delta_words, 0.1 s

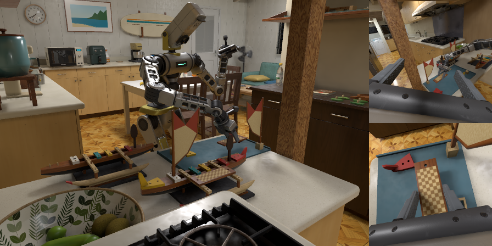R 239 460 1251, 46 82 35, 60 0 -80, 53. L 282 65 1700, 0 7 -100, -92 38 3, 110. Base. Camera 1276, 0 29 96, 100 0 0

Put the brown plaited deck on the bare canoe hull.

R left 21 up 38 near 9 ccw 8 close 10 L right 0 B500500500
